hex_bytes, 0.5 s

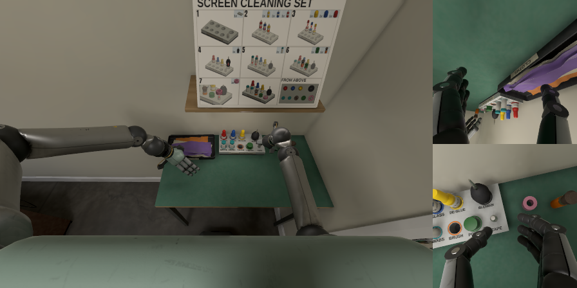R 277 681 483, 10 88 46, 99 -3 -17, 44, tips 0 -32 145, 23 30 146, 0 30 146, -23 30 146. L -149 690 390, 39 89 23, -52 1 85, 126, tips 0 75 145, 23 -74 147, 0 -74 147, -23 -74 147. Base. Head 0 54. Camera 784, 0 81 58, 100 0 0

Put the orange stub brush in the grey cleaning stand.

90AC9E8C66BA711B5AA628008008008008008008008008008008008007FC7FE801800800800000800800800800800800800800800800800800800800800800800
